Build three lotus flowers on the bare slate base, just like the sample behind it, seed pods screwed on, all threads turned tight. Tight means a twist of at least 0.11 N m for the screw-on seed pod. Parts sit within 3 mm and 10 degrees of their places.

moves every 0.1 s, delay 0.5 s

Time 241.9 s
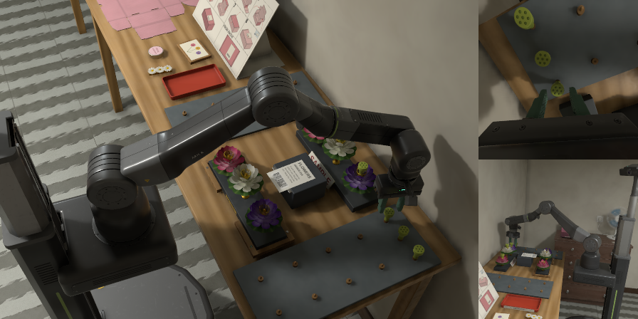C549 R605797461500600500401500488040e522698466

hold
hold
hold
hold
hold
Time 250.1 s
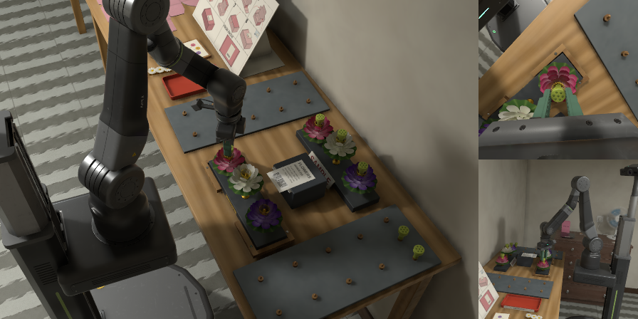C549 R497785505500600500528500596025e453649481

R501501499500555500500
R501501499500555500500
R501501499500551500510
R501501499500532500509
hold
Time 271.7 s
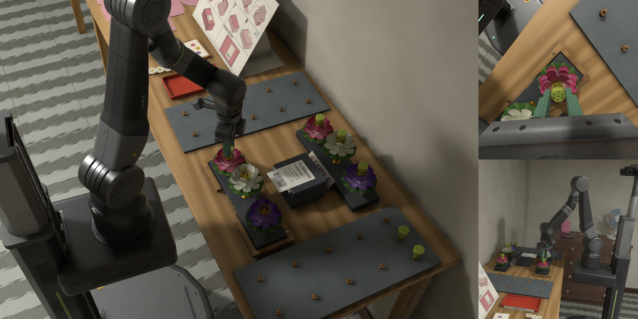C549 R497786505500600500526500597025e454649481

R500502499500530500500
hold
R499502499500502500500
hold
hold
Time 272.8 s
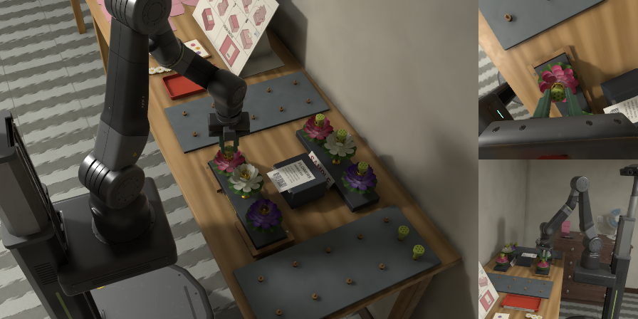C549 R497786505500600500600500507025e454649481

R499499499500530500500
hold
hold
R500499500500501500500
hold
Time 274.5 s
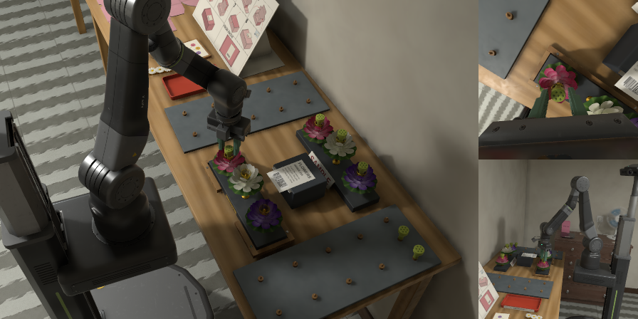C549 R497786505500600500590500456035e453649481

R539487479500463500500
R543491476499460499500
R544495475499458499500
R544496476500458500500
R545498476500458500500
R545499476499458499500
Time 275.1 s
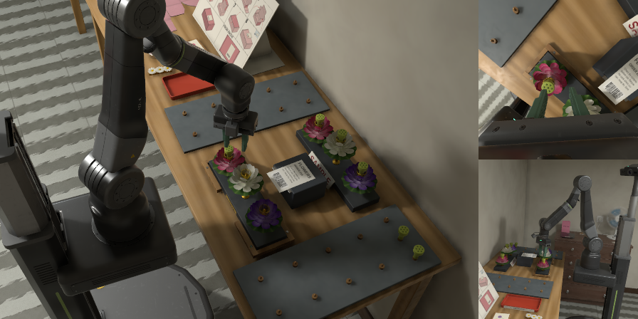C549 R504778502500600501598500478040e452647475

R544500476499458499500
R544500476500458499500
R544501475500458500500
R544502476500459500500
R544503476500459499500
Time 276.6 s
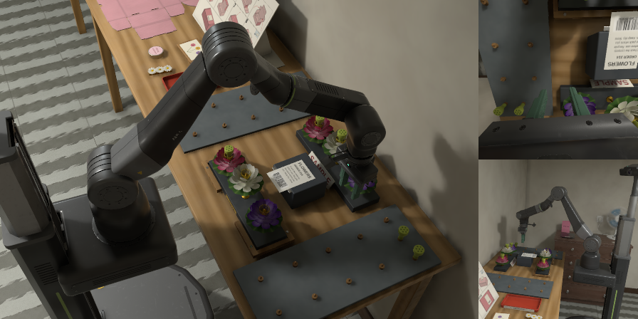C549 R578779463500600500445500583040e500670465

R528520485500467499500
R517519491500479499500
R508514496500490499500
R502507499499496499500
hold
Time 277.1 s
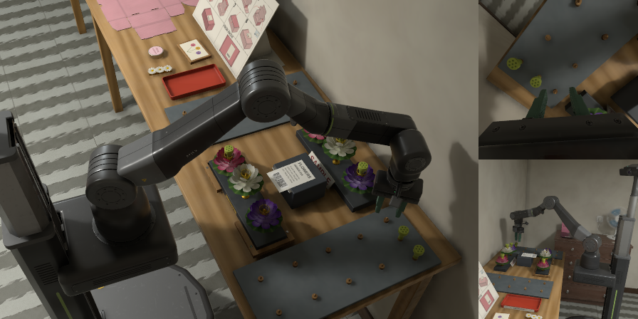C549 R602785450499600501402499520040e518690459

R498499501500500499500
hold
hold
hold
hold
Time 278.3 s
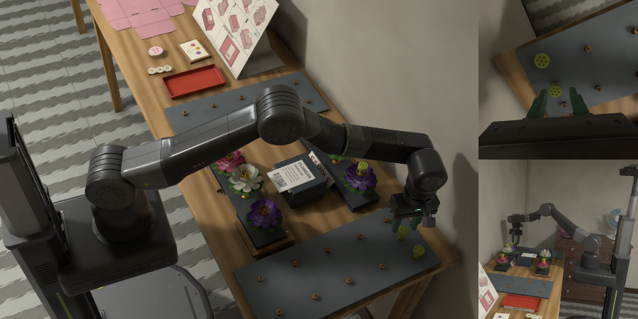C549 R611794445500600500401500484040e525702457

R503504502
R503508503
R502510502
R500509501
R499507500
R499505500
hold
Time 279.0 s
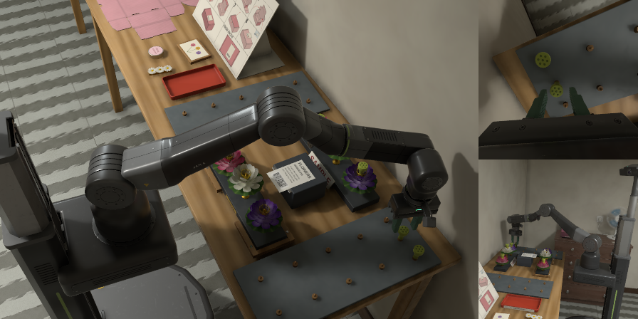C549 R612796446500600500401500484040e525704458

hold
R498498501500500500473
hold
R499499501
hold
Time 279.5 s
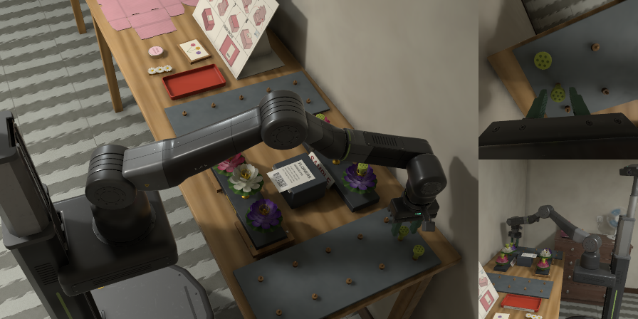C549 R612800446500600500401500484040e527707458

hold
hold
hold
hold
R498492500
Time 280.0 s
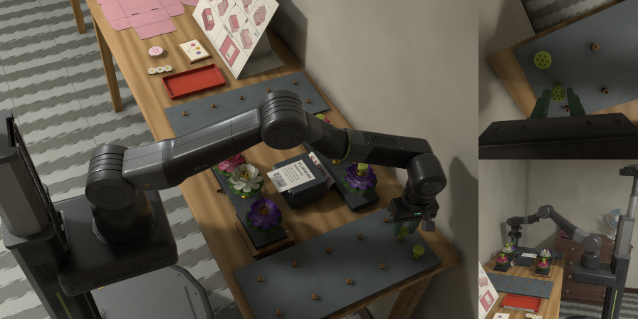C549 R612800446500600500401500484026e527707458

R496484501500499500500
R485478505500495500500
R472477509500490500500
R461477513500486500500
R455478515500484500500
R453479516500484500500
R452481516500484501500
R451483516500483501500
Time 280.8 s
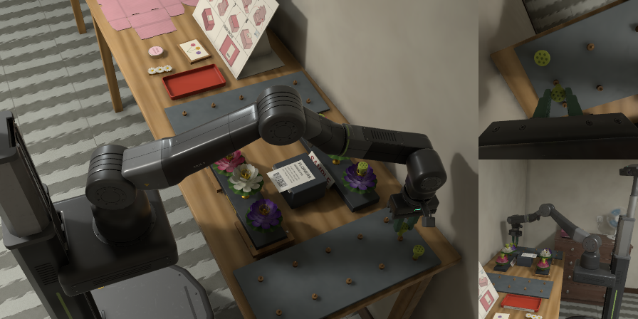C549 R610795447500600500402500481025e524701458

R451483516500483500500
R451483516500484500500
R450484516500484501500
R450485516500483501500
R451486516500483500500
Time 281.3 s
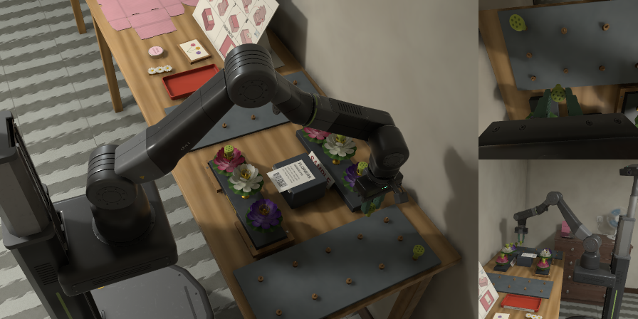C549 R586783455500600500411500454025e507677462

R451486516500484500500
R451486516500484501500
R450487516500484501500
R450489516500483501500
R450490516500483500500
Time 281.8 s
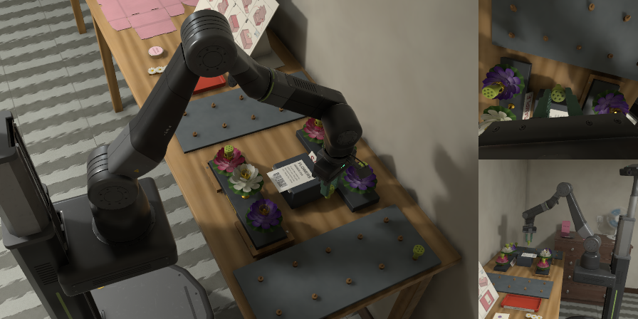C549 R562776462500600500428500430025e486659465

R451491516500484500500
R454493515500485501500
R460496513501487501500
R473501509501492501500
R484504505500497500500
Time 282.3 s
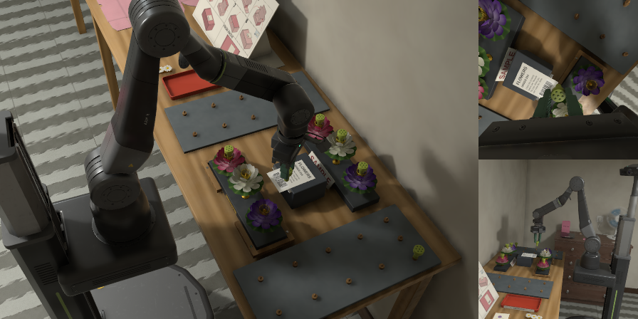C549 R532768472500600500457500410025e463648465

R493504503500499500500
hold
hold
hold
hold
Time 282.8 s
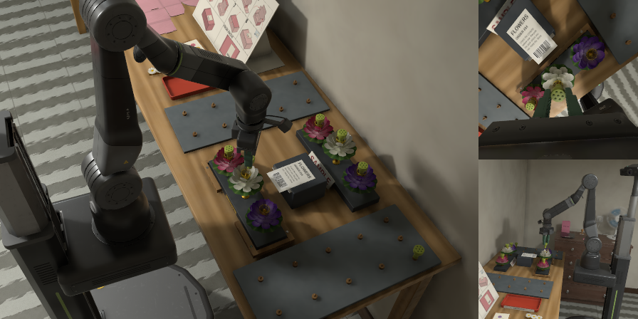C549 R510766479500600500480500402025e445644462

hold
R500500499
hold
R500500499
hold
R500500500
R500500500
R500503500
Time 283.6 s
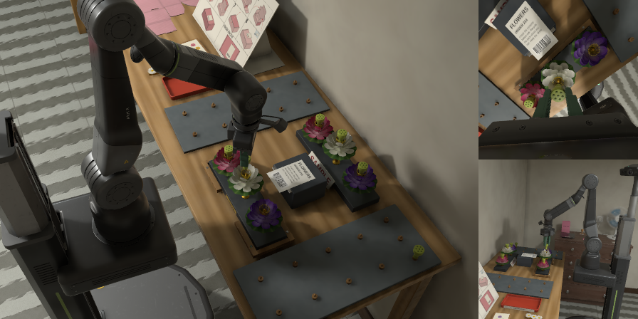C549 R508767480500600500481500402025e444644462

R500507499
R500511499
R501512500
R500510500
R500508500
R499507500
R499506500
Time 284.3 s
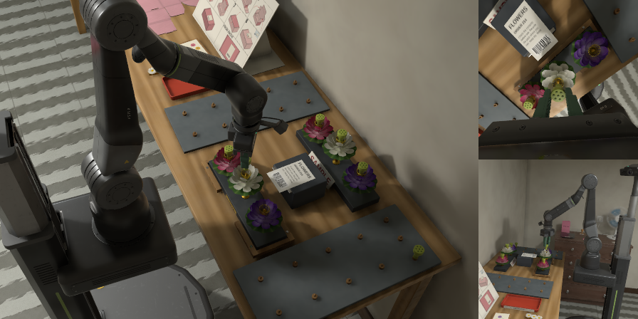C549 R508768480500600500481500402025e446644463

R500505499
hold
hold
R500501499500523500500
R500501499500546500500
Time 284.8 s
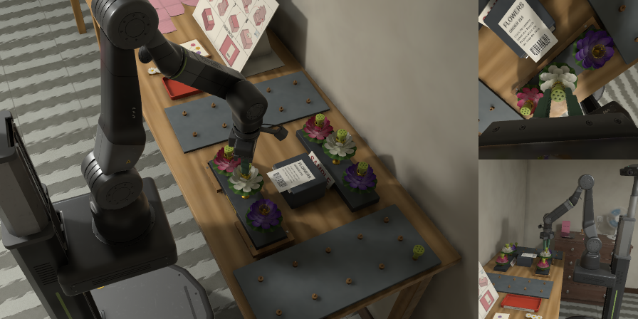C549 R509774480500600500481500402025e450645465

R500501499500554500500
R500501499500555500500
R500501499500555500500
R500501499500555500500
R500501499500555500500
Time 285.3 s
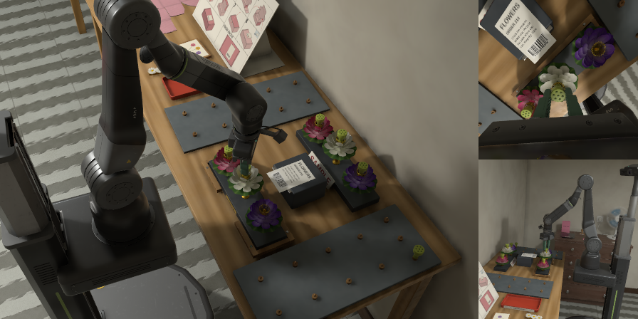C549 R509775480500600500468500405025e451645466

R500501499500555500500
R500501499501555500500
R500501499501555500500
R500501499500555500500
R500501499500555500500
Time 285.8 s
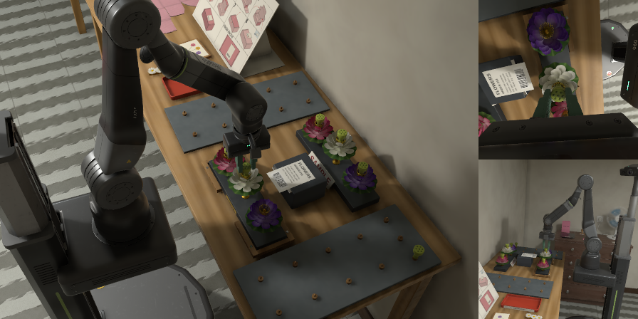C549 R509775480500600500402500478025e451645466

R500501499500555500500
R500501499500555501500
R500501499500555500500
R500501499500555500500
R500501499500555500500
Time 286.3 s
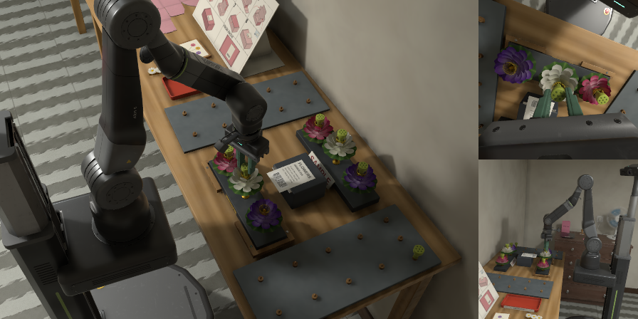C549 R509775480500600500432500573025e451645466

R500502499500556500500
R500502499500556500500
R500502500500555500500
R500502500500555500500
R500502500500555500500
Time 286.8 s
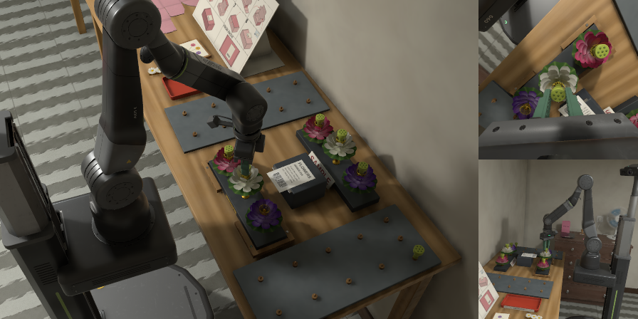C549 R509775480500600500528500596025e451645466

R500502499500555500500
R500502499500555500500
R500502500500555500500
R500502500500551500510
R500502500500532500509
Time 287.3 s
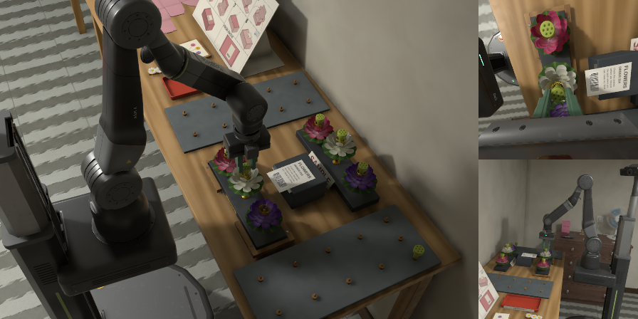C549 R509775480500600500597500524025e452645466

R500502499500512500500
hold
R500501500
hold
R499499500500496499500
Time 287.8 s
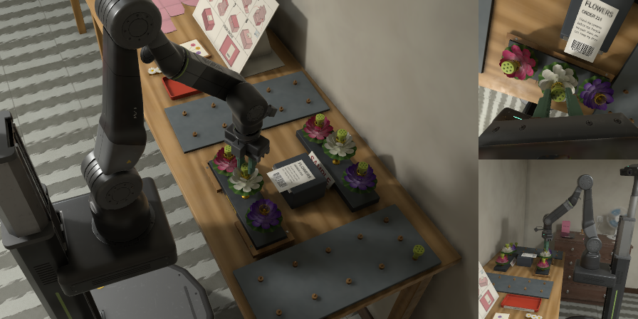C549 R509775480500600500572500431025e452645466

R499499499500477500500
R500499500500456500500
R500500500500446500500
R499500500500445500500
R500500500500445500500
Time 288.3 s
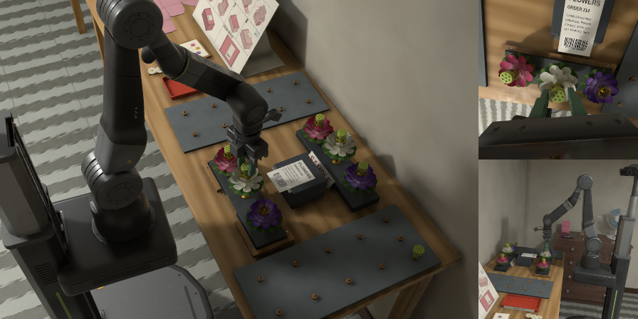C549 R509776480500600500564500424034e452645466

R500500500500444500500
R500499499500444500500
R499499499500445500500
R499500500500445500500
R500500500500445500500
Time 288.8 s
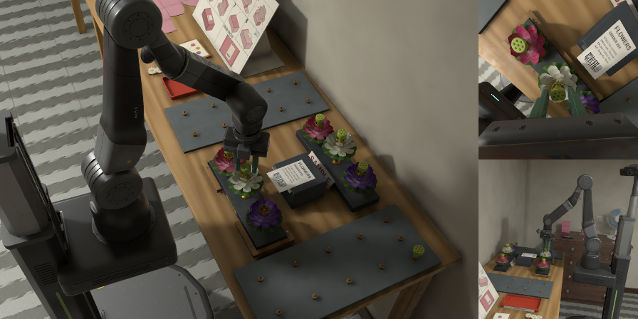C549 R509776480500600500599500490034e452645466

R500500500500445500500
R500499500500444500500
R499499500500444500500
R499500499500445500500
R500500499500445500500
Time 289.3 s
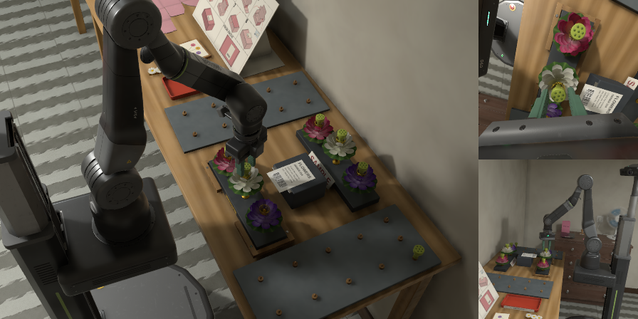C549 R509776480500600500558500582034e451645466

R500500500500445500500
R500499500500444500500
R499499500499444500500
R499500499500445500500
R499500499500445500500
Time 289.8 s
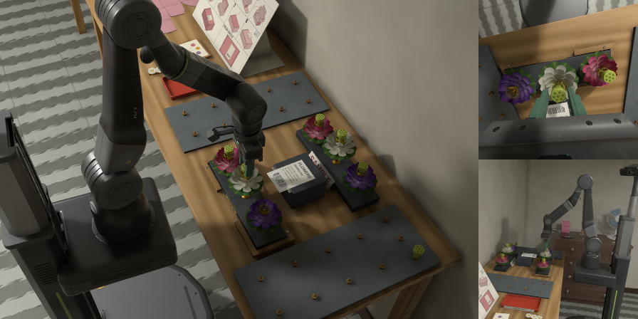C549 R509775480500600500457500590034e451645466

R500499500500445499500
R500499500500444499500
R500500500500444500500
R500500500500445500500
R499500500500445500500
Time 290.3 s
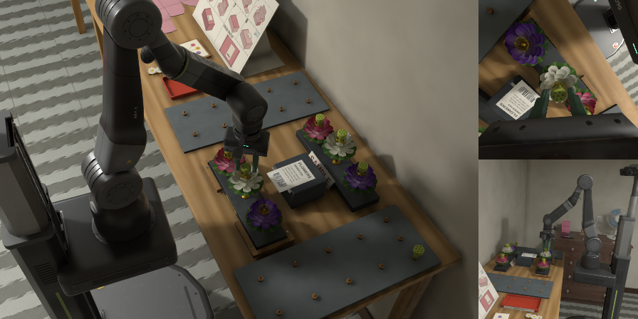C549 R509775480500600500400500507034e452645466

R499499499500445500500
R499499499500445500500
R500500500500448500479
R500500500500468500500
R500500500500489500500
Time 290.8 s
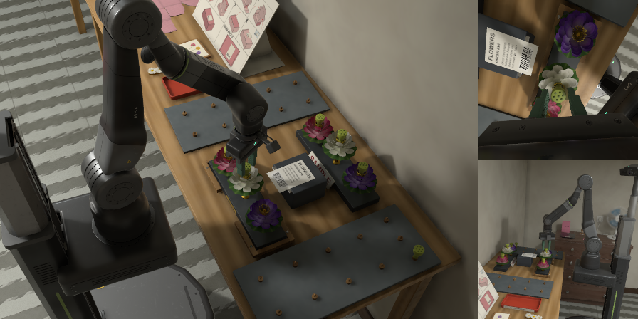C549 R509775480500600500445500417034e452645466

hold
hold
hold
hold
hold
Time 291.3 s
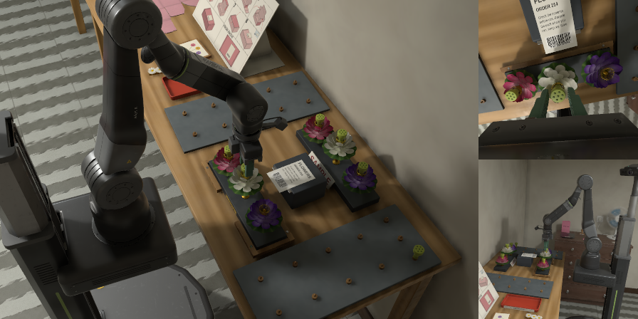C549 R509775480500600500531500405034e452645466

R499499499500524500500
R499500499500547500500
R499500499500554500500
R499500499500555500500
R499500500500556500500
R499500500500556500500
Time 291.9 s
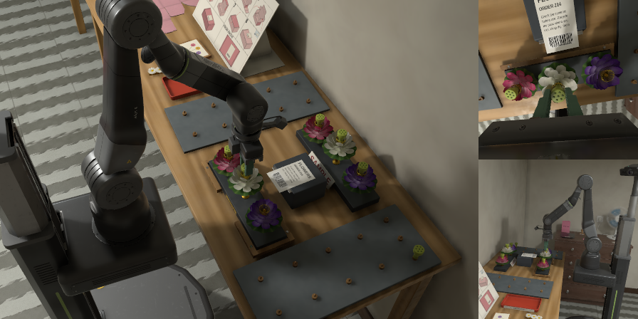C549 R509775480500600500528500404025e452645466

R499500500500555500500
R499500500500555500500
R500500500500556500500
R500500500500556500500
R500500500500555500500
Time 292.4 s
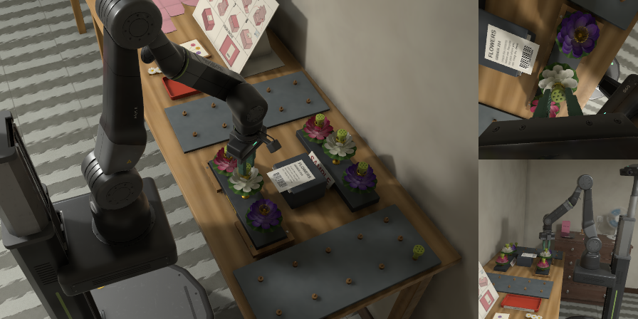C549 R509775480500600500431500427025e452645466

R500500500500555500500
R500500500500555500500
R500500500500556500500
R500500500500556500500
R500500500500555500500
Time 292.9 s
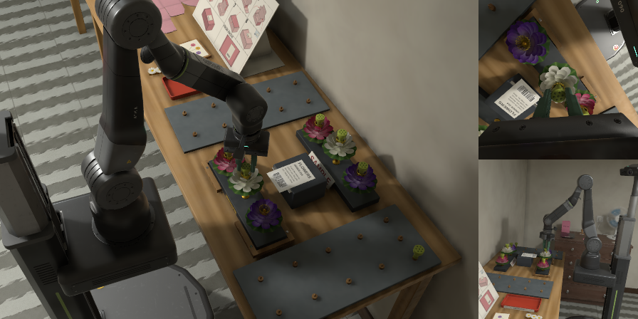C549 R509775480500600500401500514025e452645466

R500500500500555500500
R500500500500555500500
R500500499500556500500
R500500499500556500500
R500500499500555500500
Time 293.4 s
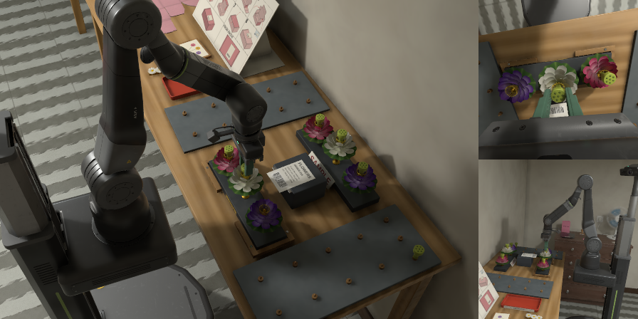C549 R509776480500600500473500596025e451645466

R500500499500555500500
R500500499500556500500
R500500499500556500500
R500500499500555500500
R500500499500555500500
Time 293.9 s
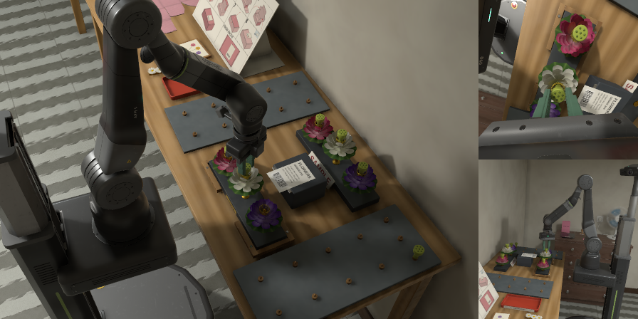C549 R509776480500600500571500571025e452645466

R500500499500556500500
R500500499500552500510
R499500499500532500509
hold
hold
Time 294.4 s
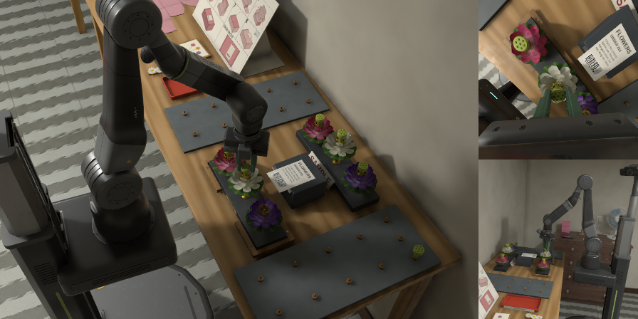C549 R509776480500600500596500474025e452645466

hold
hold
R500500500500496500500
R500500500500477500500
R500499500500456500500
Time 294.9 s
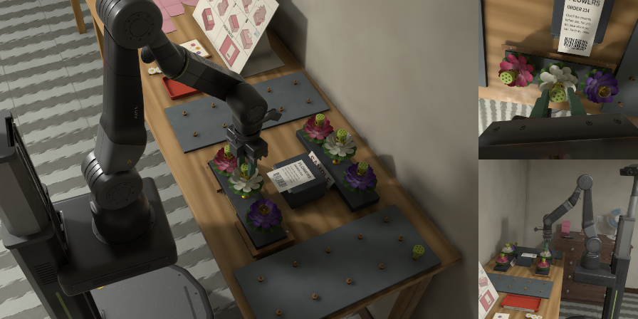C549 R509776480500600500564500423035e452645466

R500499500501446500500
R499500500501445500500
R499500499500445500500
R500499499500445500500
R500499500500444500500
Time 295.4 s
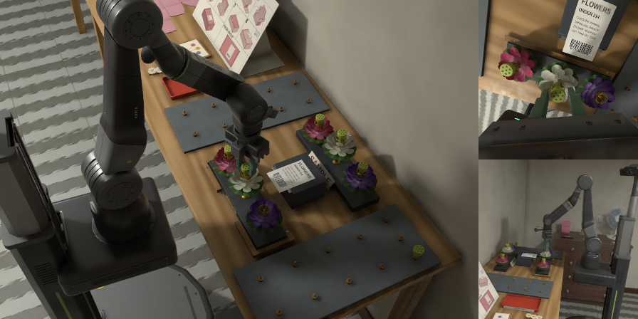C549 R509776480500600500581500441034e452645466

R499500500500444500500
R499500500500445500500
R500500500500445500500
R500500500500445500500
R500500500500445500500
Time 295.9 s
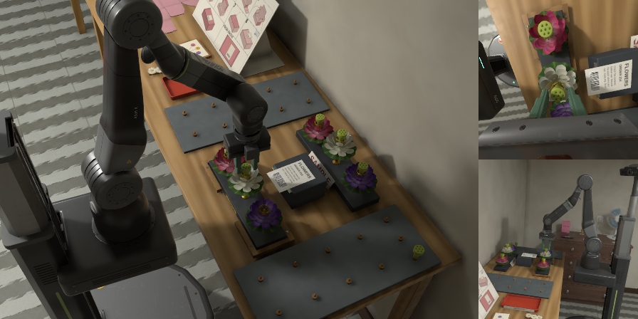C549 R509776480500600500591500541034e452645466

R499499499500444500500
R499499499500444500500
R499500500500445500500
R500500500500445500500
R500500500500445500500
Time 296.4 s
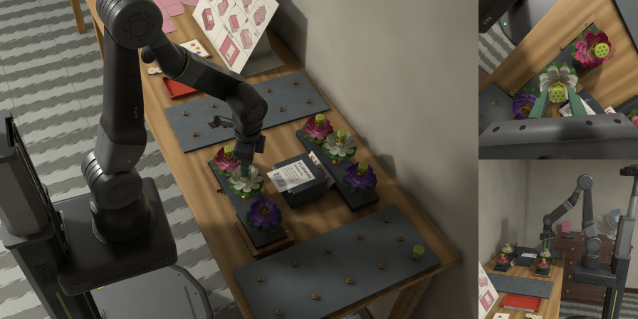C549 R509776480500600500509500600034e452645466

R500500499500445500500
R500500500500444500500
R499499500500444500500
R499499500500445500500
R499500499500445500500
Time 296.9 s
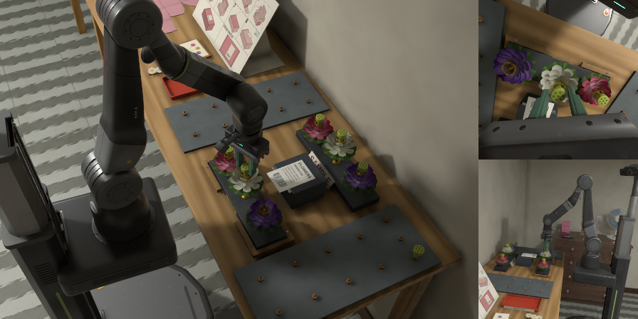C549 R509776480500600500418500557034e452645466

R500500499500444500500
R500500500500444500500
R500499500501445500500
R499499500501445500500
R499500499500445499500
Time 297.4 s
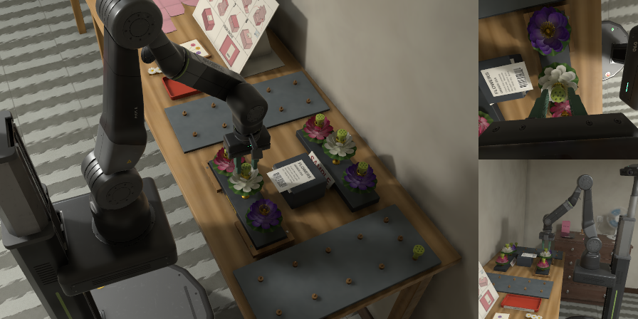C549 R509776480500600500406500466034e452645466

R500500500500448499479
R500499500500468500500
R500500500500489500500
hold
hold
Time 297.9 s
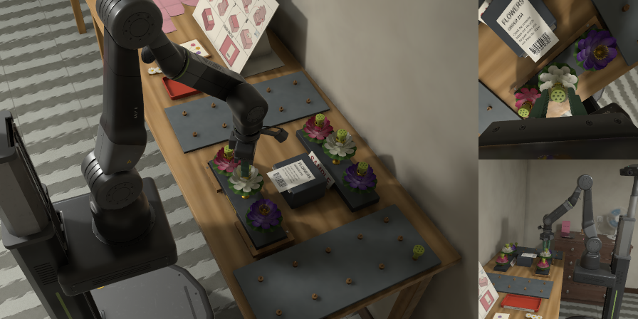C549 R509776480500600500494500400034e452645466

hold
R500500499500524500500
R500500499500547500500
R500500500500555500500
R500500500500556500500
R500500500500556500500
